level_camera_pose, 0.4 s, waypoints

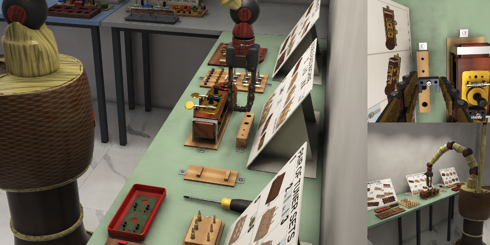R 169 649 1354, 1 100 0, -97 1 25, 39. Camera 779, 0 47 88, 100 0 0
R542662589501600500403501525039

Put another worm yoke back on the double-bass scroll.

R524657594500600500403500525033
